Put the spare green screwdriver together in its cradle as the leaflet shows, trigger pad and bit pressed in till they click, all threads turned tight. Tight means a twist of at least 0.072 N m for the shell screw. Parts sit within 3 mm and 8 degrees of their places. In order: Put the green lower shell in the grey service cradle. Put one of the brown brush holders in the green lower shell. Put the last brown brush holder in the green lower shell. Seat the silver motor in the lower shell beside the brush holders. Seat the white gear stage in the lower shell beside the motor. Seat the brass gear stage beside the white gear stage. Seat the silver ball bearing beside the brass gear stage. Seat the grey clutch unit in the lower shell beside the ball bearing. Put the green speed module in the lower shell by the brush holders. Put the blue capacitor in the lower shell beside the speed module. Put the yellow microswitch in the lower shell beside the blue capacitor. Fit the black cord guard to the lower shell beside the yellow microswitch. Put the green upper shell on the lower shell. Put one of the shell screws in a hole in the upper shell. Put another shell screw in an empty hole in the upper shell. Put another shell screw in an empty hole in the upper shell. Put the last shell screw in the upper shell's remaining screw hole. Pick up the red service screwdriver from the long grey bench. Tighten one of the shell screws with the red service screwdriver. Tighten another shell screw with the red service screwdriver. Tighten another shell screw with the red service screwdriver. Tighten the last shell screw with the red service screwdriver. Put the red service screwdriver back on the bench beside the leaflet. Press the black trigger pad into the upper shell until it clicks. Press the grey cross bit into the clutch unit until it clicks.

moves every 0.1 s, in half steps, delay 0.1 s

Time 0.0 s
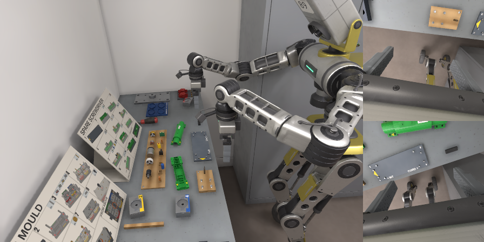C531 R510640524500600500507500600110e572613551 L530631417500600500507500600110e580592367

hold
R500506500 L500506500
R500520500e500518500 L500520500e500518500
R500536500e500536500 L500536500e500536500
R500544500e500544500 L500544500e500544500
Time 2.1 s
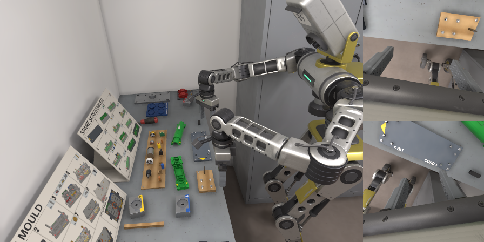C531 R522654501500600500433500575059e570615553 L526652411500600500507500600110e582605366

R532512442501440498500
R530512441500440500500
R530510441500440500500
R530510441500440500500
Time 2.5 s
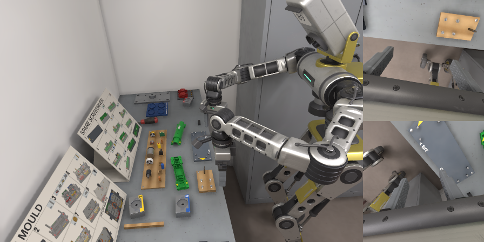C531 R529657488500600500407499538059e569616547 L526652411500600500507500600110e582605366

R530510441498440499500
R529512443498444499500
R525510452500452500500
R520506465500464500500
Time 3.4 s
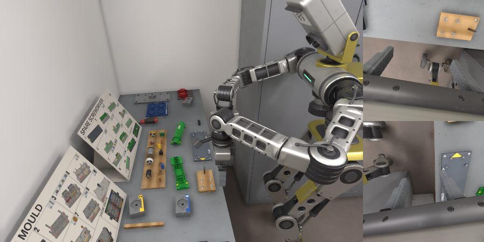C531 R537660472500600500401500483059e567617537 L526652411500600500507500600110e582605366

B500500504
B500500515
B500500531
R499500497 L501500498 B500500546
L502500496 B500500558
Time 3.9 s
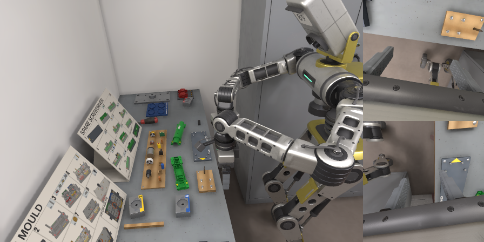C531 R537660467500600500402500479059e565617533 L529652405500600500503500600110e587605363

R501500498 B500500566
R501500498 B500500570
B500500569
B500500564
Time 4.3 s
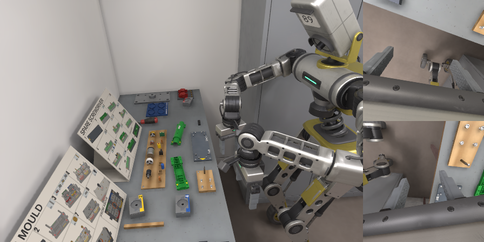C531 R541660446500600500408500461059e556617516 L545652384500600500484500599110e610605354

B500500556
B500500544
R499500502 B500500529
B501500512
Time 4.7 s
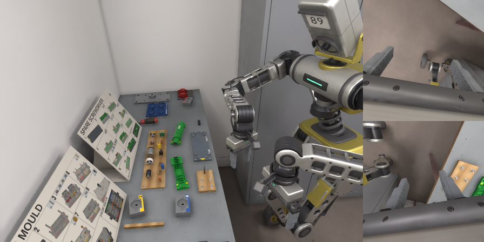C531 R548660429500600500416500446059e550617500 L562652368500600500467500595110e631605349

R498500504 L497500503 B506500502
B518500499
B533500499
B546500500
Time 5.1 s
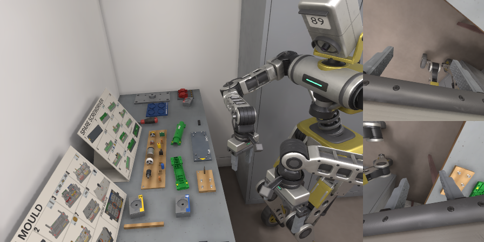C531 R546659426500600500417500444059e547617497 L561652366500600500465500594110e631605348

B555500500
B560500500
B562500500
B560500500
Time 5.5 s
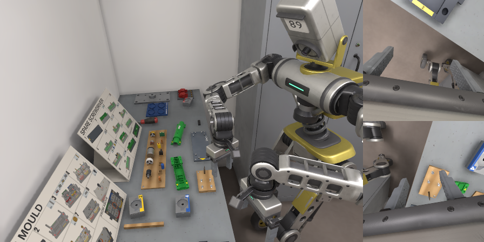C531 R525660418500600500417500444059e526617490 L540652358500600500465500594110e610605340

B554500500
B544500499
B532500500
B519500500
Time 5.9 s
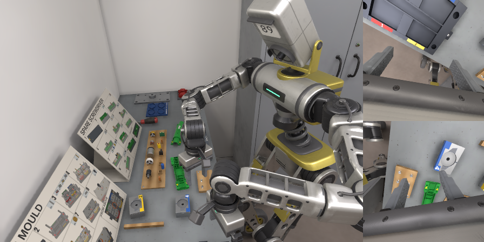C531 R502660410500600500417500444059e504617482 L518653350500600500466500594110e587605332

B507500497
B500500484
L502498501 B498500466
B499500451
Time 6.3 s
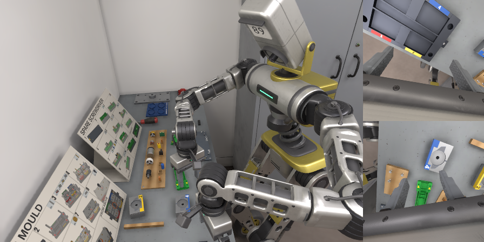C531 R497660410500600500416500446059e500617481 L511652349500600500467500594110e581605331

R497502503 L497500503 B500500445
B501500449
B501500461
B501500479
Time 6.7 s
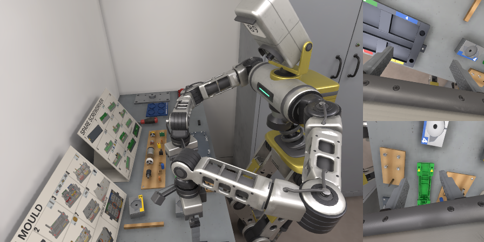C531 R491660426500600500409500459059e505617496 L496652364500600500482500598110e562605335

hold
R502498496 L502500496
hold
R500500500
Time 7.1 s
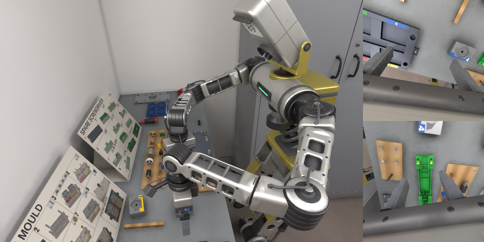C531 R490660430500600500407500462059e506617499 L493652367500600500485500599110e557605336

hold
hold
hold
R496506514500504500500
R493516530500508500500
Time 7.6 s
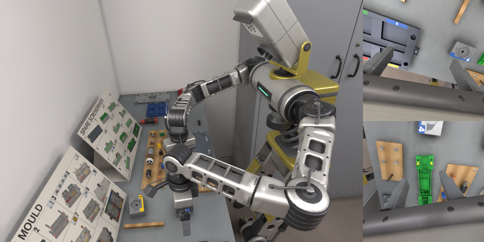C531 R490660430500600500407500462059e506617499 L493652367500600500485500599110e557605336

R490526548500514500500
R487532560500518500500
R484536565500520500500
R485540563500520500500
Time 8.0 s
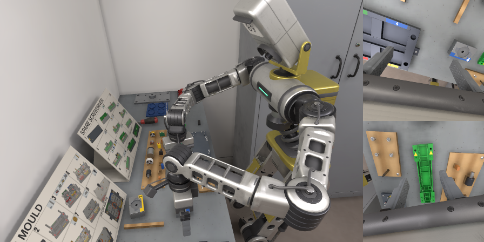C531 R488665439500600500404500471059e506621508 L493652367500600500485500599110e557605336

R491544546500514500500
R494546524500508500500
R499544508
R499538502
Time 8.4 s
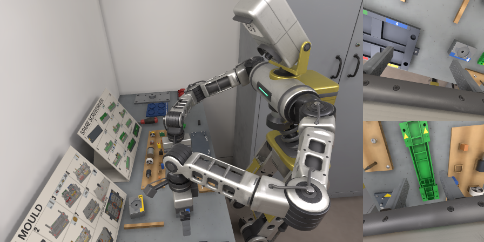C531 R486674449500600500402500482059e508626517 L493652367500600500485500599110e557605336

R500522500
hold
hold
hold
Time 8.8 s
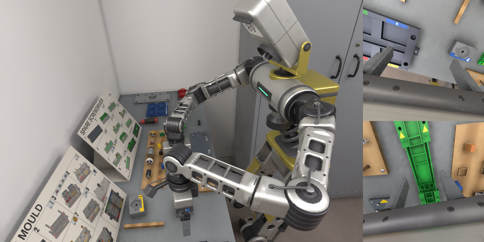C531 R486679449500600500402500482059e509628518 L493652367500600500485500599110e557605336

R500514496
R501530492
R501538494501500498500
R501534498
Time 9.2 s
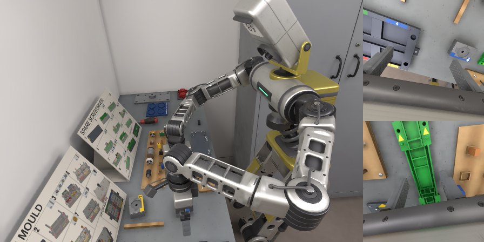C531 R486683448500600500402500482059e510629517 L493652367500600500485500599110e557605336

R500522500
hold
hold
R500498500500500500478
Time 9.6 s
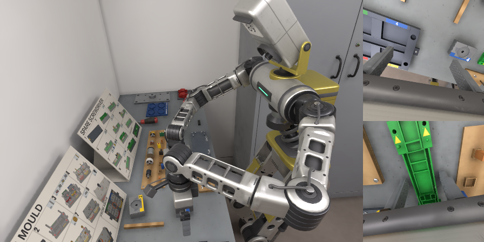C531 R486687448501600500402501482059e511631516 L493652367500600500485500599110e557605336

hold
hold
R500500500
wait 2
R500482500
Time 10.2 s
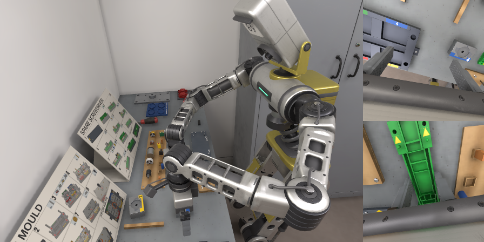C531 R486687448501600500402501482041e511631516 L493652367500600500485500599110e557605336

R500460500
R500442500
R501436503
R507438518500502500500
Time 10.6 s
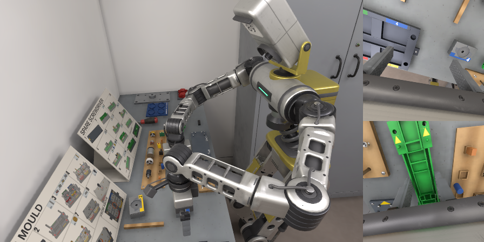C531 R486678448500600500402500482042e509628516 L493652367500600500485500599110e557605336

R516450538500504500500
R527470564500504500500e507490569
R535490585500506500500e518496589
R541500595501506498500
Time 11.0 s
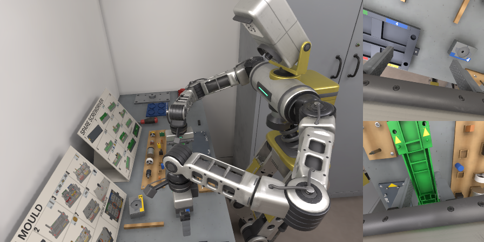C531 R490669458500600500401500485042e509625525 L493652367500600500485500599110e557605336

R543500595501506498500
R541500596501506498500
R541500596500506500500
R541502596500506500500
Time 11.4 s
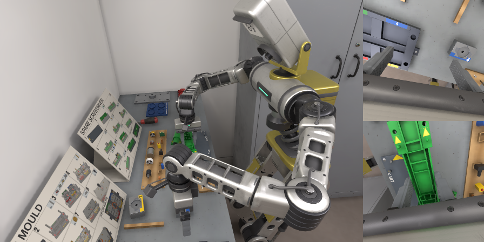C531 R499669479500600500401500489042e517624545 L493652367500600500485500599110e557605336

R541500595501506498500
R540500594501506498500
R538502589500506500500
R529518567500506500500
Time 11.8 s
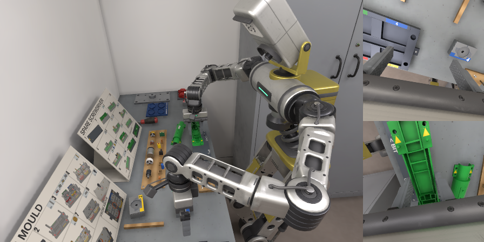C531 R508669499500600500400500494042e531619565 L493652367500600500485500599110e557605336

R520532544
R508542521
R503540508
R500526500
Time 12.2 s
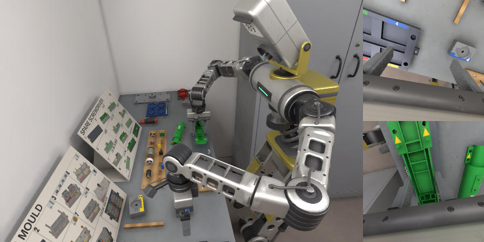C531 R512676507500600500400500496042e541616573 L493652367500600500485500599110e557605336

hold
hold
hold
R500502480
R502506461501500498500
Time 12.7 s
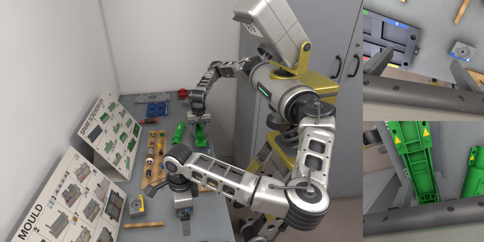C531 R512678507500600500400500496042e541617573 L493652367500600500485500599110e557605336

R501510448503500499500
R502512446
R502514460
R501516478
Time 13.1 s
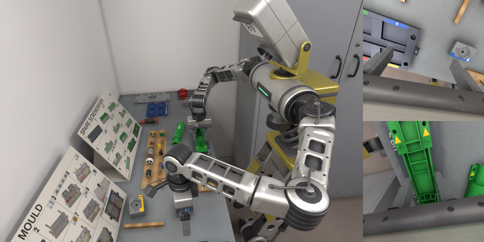C531 R512680498501600501400501496042e534624566 L493652367500600500485500599110e557605336

R501520494
R501520498
R500512500
hold
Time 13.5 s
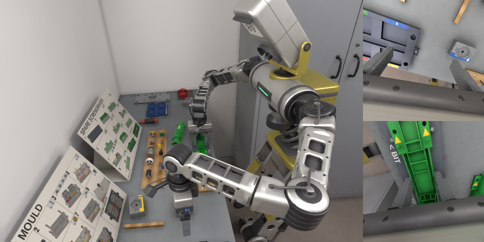C531 R512684495500600501400500496042e533627563 L493652367500600500485500599110e557605336

hold
R500500500500500500512
hold
hold
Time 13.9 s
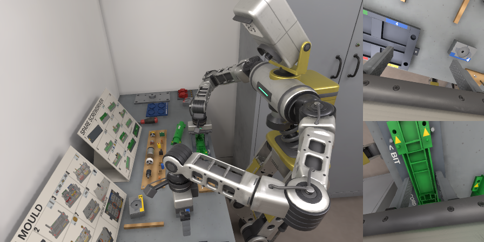C531 R512685495500600501400501496054e533627563 L493652367500600500485500599110e557605336

hold
R500482500
R500460500
R497444501500502500500e488474503
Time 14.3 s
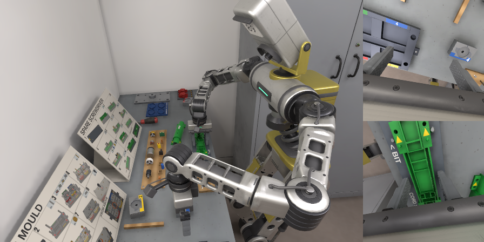C531 R512682495500600501400500496054e533626563 L493652367500600500485500599110e557605336

R493440501500506500500
R472450505500524500500
R452466510500542500463
R441482511500554500500
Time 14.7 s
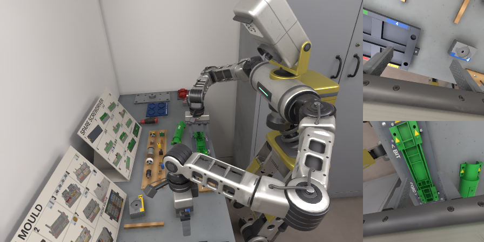C531 R508671496500600501400500508054e531622564 L493652367500600500485500599110e557605336

R436494511500560500500
R433500512500562500500
R431502513500562500500
R432500512500560500500
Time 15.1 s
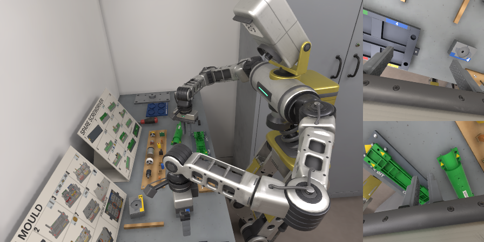C531 R494670498501600500413501550017e528621562 L493652367500600500485500599110e557605336

R433500512502560501500
R433500512501560503500
R433502514501560503500
R433500512499560502500
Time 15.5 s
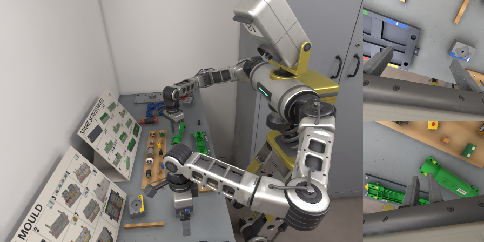C531 R480670501501600500444500583017e525622557 L493652367500600500485500599110e557605336

R433500512499560502500
R437504514502558501500
R445512511502552501500
R464526506499532502500e489502484
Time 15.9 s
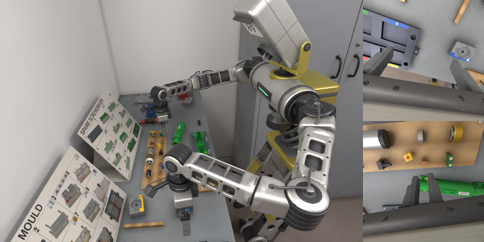C531 R466670504501600500485500599017e520623552 L493652367500600500485500599110e557605336

R486534503499512502500
R499524502
hold
R500502500
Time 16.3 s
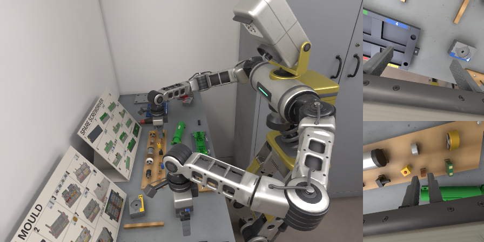C531 R463676504500600500495500600017e519624549 L493652367500600500485500599110e557605336

hold
R500502500
R500512500
R500524500500502500500
R500532500
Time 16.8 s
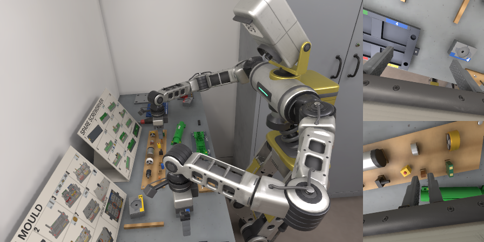C531 R463677505500600500495500600017e519625549 L493652367500600500485500599110e557605336

R498530499
R499518497
R500506500
hold
